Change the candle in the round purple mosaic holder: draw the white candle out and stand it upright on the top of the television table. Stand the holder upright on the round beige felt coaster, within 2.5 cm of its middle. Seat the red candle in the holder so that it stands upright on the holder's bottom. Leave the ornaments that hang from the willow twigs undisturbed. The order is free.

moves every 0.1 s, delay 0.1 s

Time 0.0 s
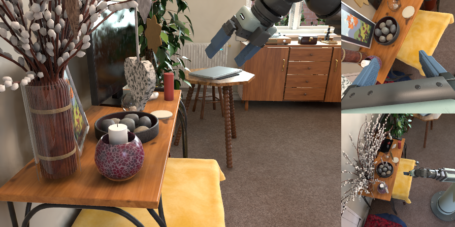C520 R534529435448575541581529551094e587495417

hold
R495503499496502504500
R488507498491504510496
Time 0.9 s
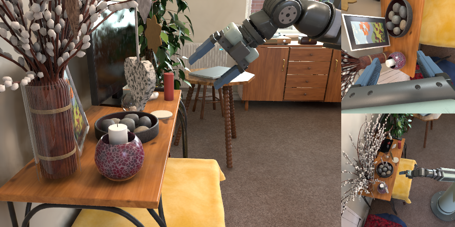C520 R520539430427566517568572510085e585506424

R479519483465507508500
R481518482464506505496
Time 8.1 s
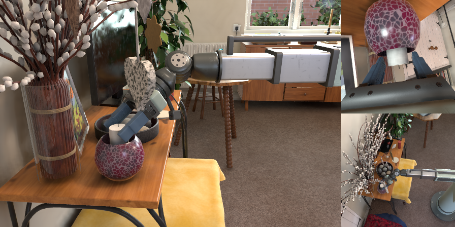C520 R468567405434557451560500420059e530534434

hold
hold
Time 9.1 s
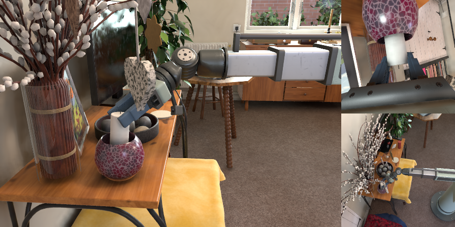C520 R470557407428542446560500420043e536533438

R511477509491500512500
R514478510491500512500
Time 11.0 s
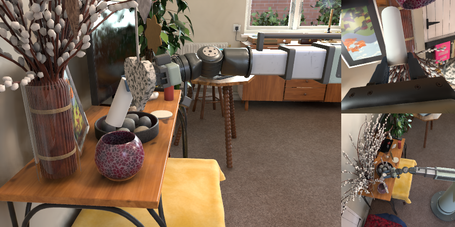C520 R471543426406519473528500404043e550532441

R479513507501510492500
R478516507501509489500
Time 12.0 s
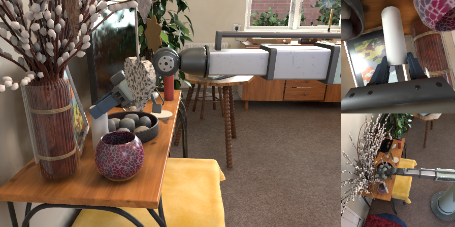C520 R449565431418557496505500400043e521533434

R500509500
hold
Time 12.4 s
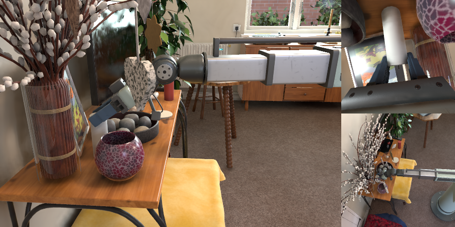C520 R449568431418557496505500400043e521535434

hold
hold
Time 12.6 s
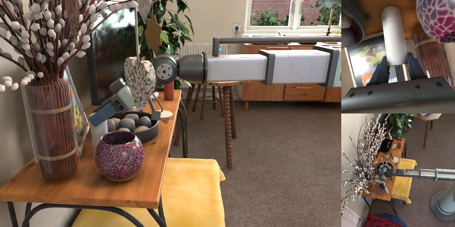C520 R449568431418557496505500400043e521535434

hold
hold
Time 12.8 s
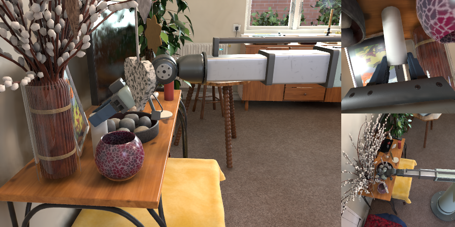C520 R449568431418557496505500400052e521535434

hold
hold
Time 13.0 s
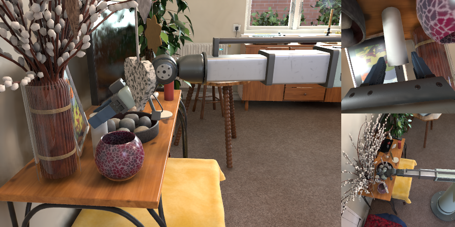C520 R449568431418557496505500400064e521535434

hold
R501499500
R508495500
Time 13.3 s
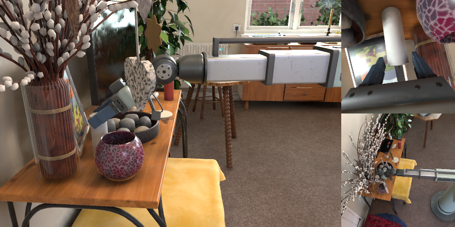C520 R450568431418558496505500400064e521535434

R517490500500500500497
R526485498502496500500
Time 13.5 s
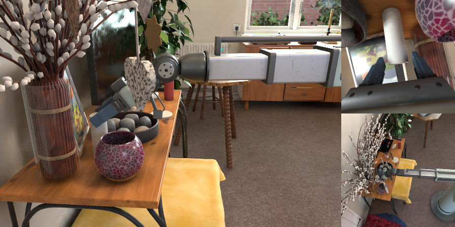C520 R453566431418558496505500400064e525533434

R530483494506492500500
R522489486511485500500
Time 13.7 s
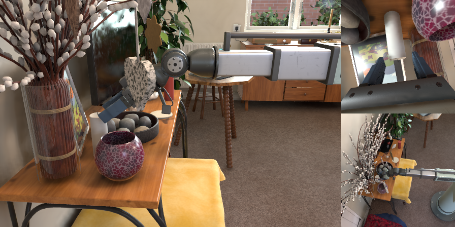C520 R458563430419558494509502400064e528531435

R510499479516479500481
R502504476518475500500
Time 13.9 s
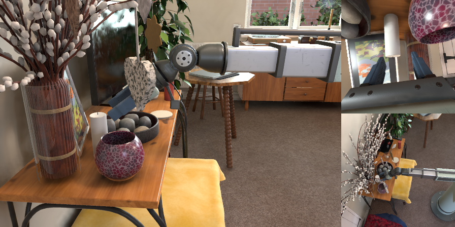C520 R462561427420558489521512403057e533529434

R501504474518474501481
R501504475517474502500
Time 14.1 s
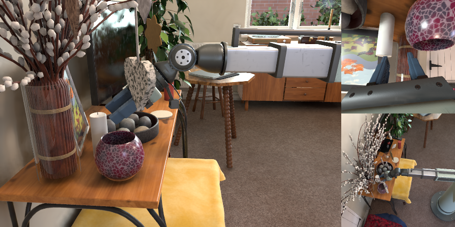C520 R462562421422560482540525412039e532529433

R502505476517475502493
R502504478516477503500
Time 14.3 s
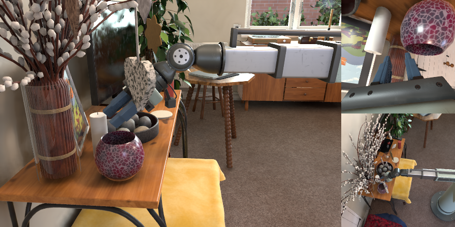C520 R463563416425561475555536424029e531529432

R501503480514479503497
R501503485511483502500
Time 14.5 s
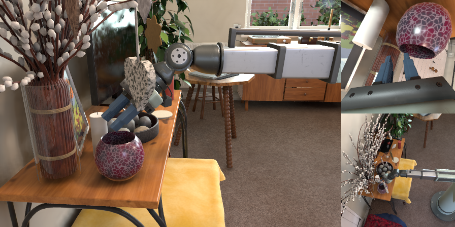C520 R463564410429563469567548443025e529529430

R501502489508487502500
R501501494504493501500
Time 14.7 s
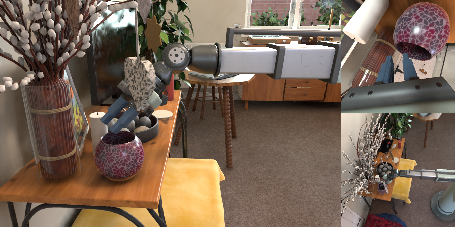C520 R464565407431564466572552453025e528529429

hold
hold
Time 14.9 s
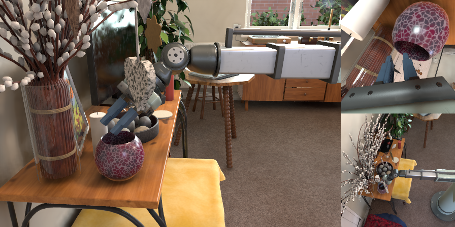C520 R464565407432565465573553456025e528529429

R496506502
R493512504
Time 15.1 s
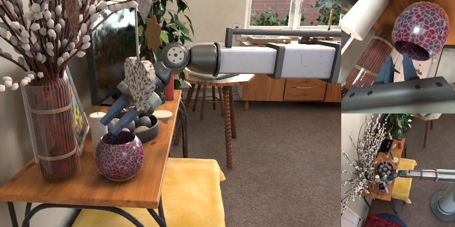C520 R464565407432565465573553455025e528529429

R492516505
R493516505
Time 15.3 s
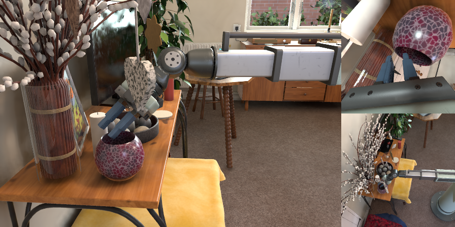C520 R462568408432564465572552455025e526531430

R493514505
R494511504
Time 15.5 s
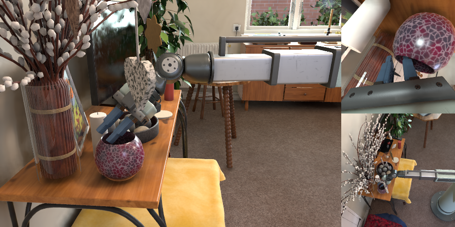C520 R460572409432564465572552455025e524535431

R497506502
R499502500
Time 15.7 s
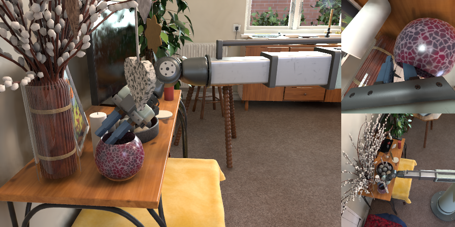C520 R459574410432564465572552455025e523536431

hold
R500500500500500500476
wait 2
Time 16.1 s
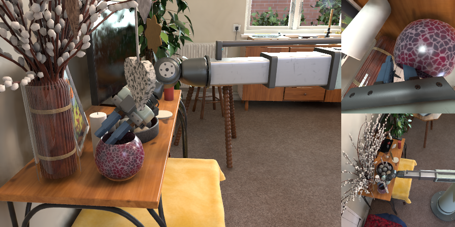C520 R459574410432564465572553455025e523537431

hold
hold
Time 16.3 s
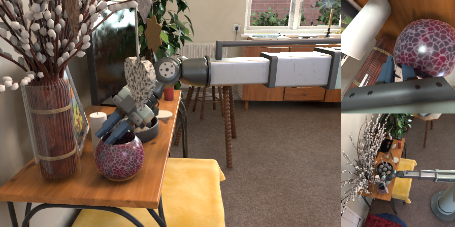C520 R459574410432564465572552455016e523537431

hold
hold
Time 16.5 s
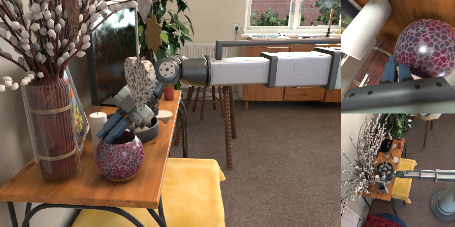C520 R459574410432564465572553455010e523537431

hold
R501495500
R502485500
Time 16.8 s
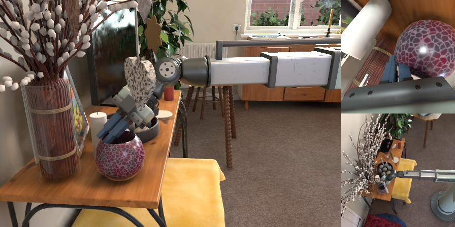C520 R459574410432564466572553456010e523536431

R507475505500501500500
R515472512500503500500
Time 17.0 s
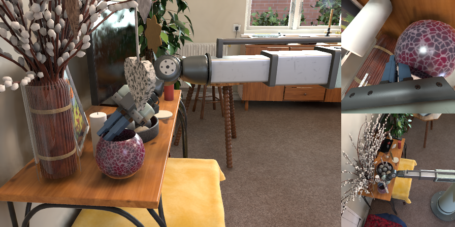C520 R460570410432565466572553455010e524532432

R523476522500505500500
R530489533499508500500
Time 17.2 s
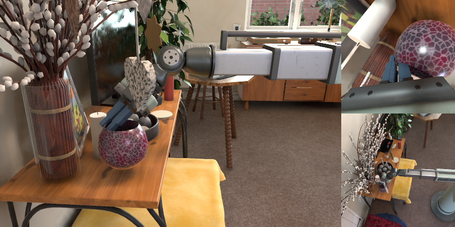C520 R464564414431565468571553453010e530527434

R533498539499510500500
R536499540500511500500
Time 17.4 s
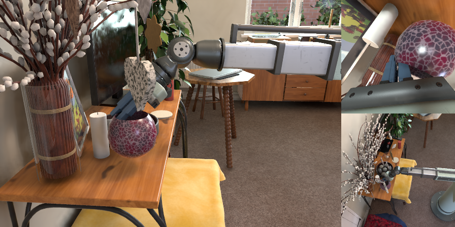C520 R468562419430565471569553450010e534527437

R534499540500510500500
R532500541500510500500
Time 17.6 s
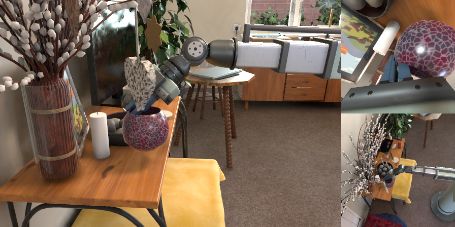C520 R476562428427564476564553445010e543527442

R530500544500511500500
R528500546500512500500
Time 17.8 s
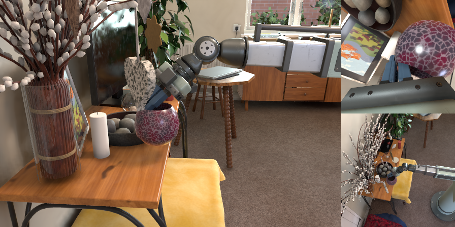C520 R483562437426564482560553440010e551527447

R525500548500513500500
R523500549500513500500
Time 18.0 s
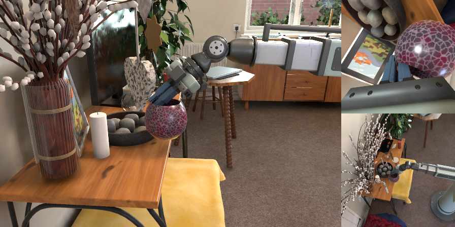C520 R491562450424564490553553434010e560527455

R520501550500512500500
R517501550500512499500
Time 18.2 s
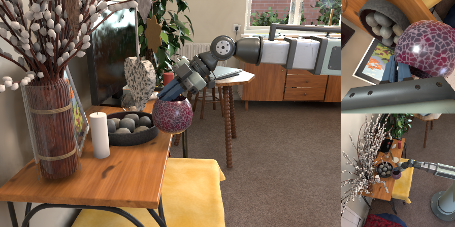C520 R495563461423564498546553429010e565527460

R515501553500512499500
R513502552500511500500
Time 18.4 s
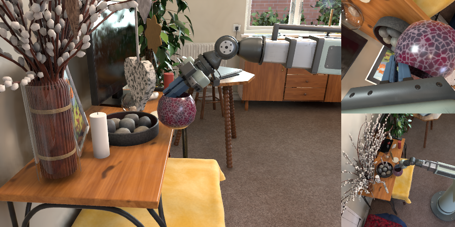C520 R499563472424564505540553425010e568527467

R510503550500510500500
R508502549500509500500
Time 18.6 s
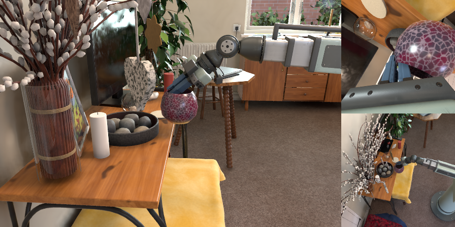C520 R501564484424564511534553422010e569528473

R505502541500508500500
R504502531500506500500
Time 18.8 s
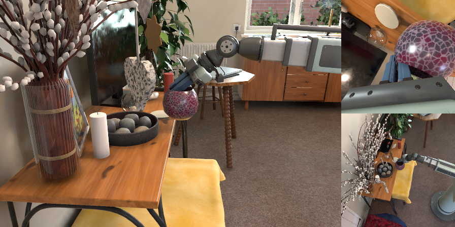C520 R502564492425564514530553421010e570528477

R503501521500504500500
R501499509
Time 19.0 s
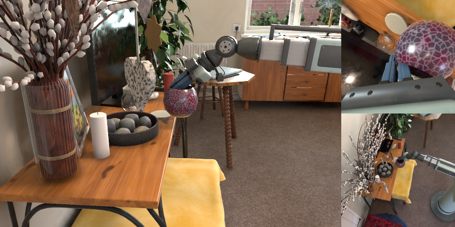C520 R503565499425564518526553419010e570529481

hold
hold
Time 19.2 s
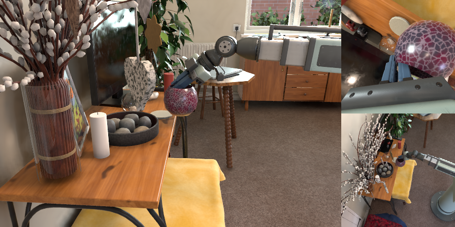C520 R503565501426564519525553419010e570529482

hold
R493501508
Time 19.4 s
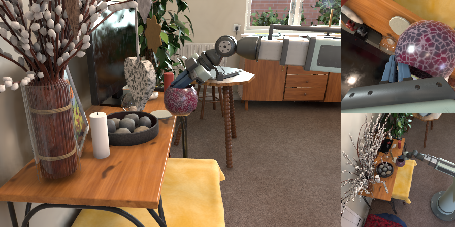C520 R503565501426564519525553419010e570529482

R486502517
R479503524500500500500
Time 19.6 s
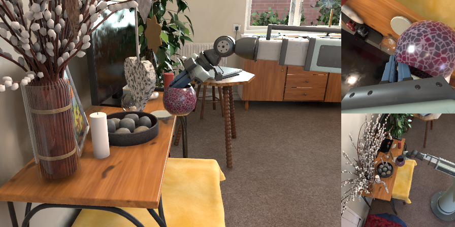C520 R500565505426564519525553419010e566529486

R476504527501500500500
R475505529501500500500
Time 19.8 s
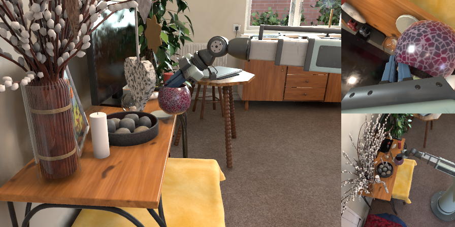C520 R495566511426564520525554420010e561530491

R479505525501500500500
R483507519
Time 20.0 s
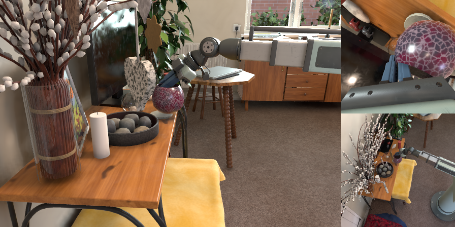C520 R490567516426564520525555420010e556531495

R489509513
R494510508
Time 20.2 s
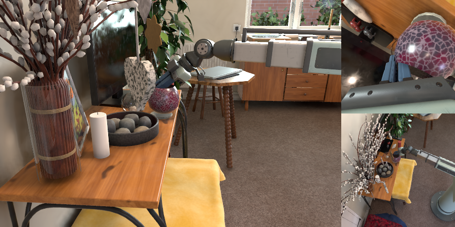C520 R487570519426564520525555420010e553533498

R497510505
R499506501
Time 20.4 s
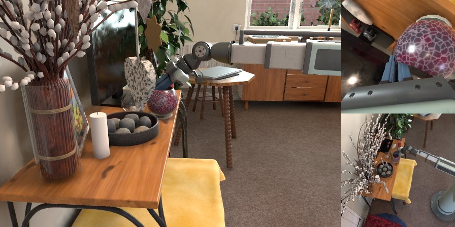C520 R486571521426564520525555420010e552534499

hold
hold
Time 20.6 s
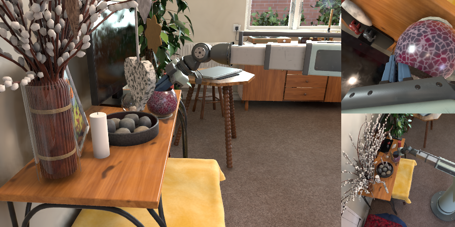C520 R486572521426564520525555420010e552535499

R500502500500500500500
R500500500
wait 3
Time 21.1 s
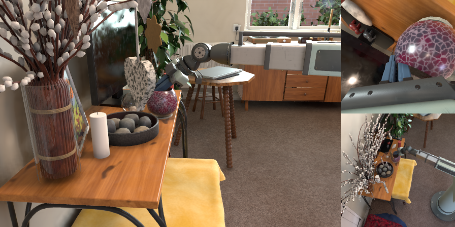C520 R486572521426564521525555420010e552535499

R500500500500500500515
hold
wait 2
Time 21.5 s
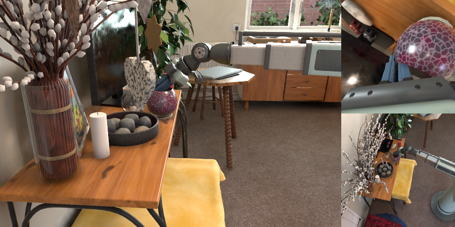C520 R486572521426564521525555420014e552535499

hold
hold
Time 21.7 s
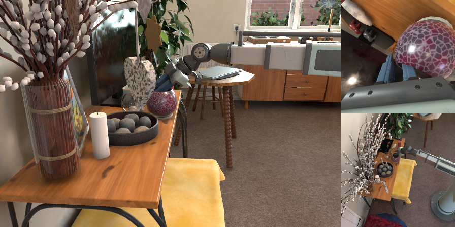C520 R486572521426564521525555420024e552535499

hold
R501493495
R503484490
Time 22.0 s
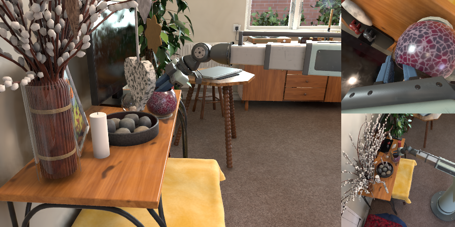C520 R486572521426564521525555420024e552534498

R506477490499501500503
R508474493498503501510
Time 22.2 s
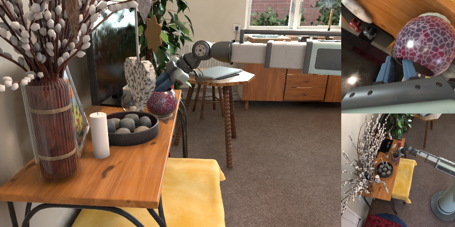C520 R487568518426564521525555420025e553530496

R511481503494507503500
R514491515491511505518
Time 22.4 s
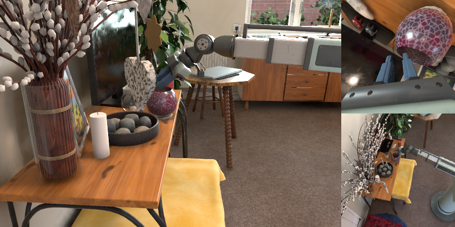C520 R488563517426564521523554419025e554528496

R516498524490513505500
R517499526489514505515
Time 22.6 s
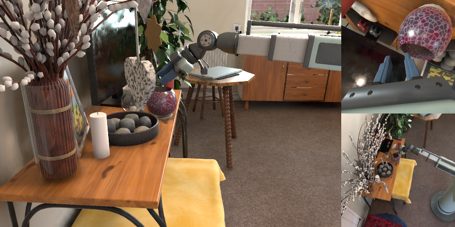C520 R491561520426563523515549414036e557526497

R517499526489514506500
R518499527489514507509
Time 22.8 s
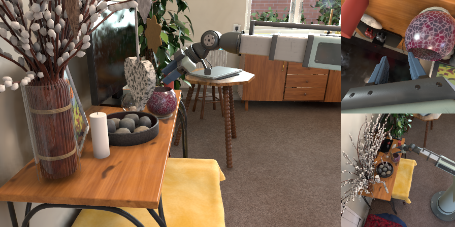C520 R495561526426562525504542409051e560526501

R517498526489514506500
R517498526489514506509
